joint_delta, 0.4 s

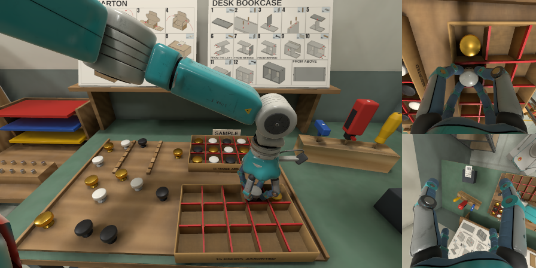R joints 128 21 -92 57 -71 105 147, 496 -43 569, 24 -34 -91, 4 94 -34, 126, tips 0 -73 123, 72 0 123, 0 72 123, -72 0 123. L joints 60 26 -82 74 -111 69 -35, 460 116 54, 0 -1 -100, -13 -99 1, 30, tips 0 22 123, 22 0 123, 0 -21 123, -21 0 123. Torso joints 590. Base. Head 37 32. Camera 148 54 406, 68 51 -53, 60 -80 0

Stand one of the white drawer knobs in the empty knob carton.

R500499500499500500500500 L497496498494498495499501t500501500i501500500m500499500r499500500 B500500500
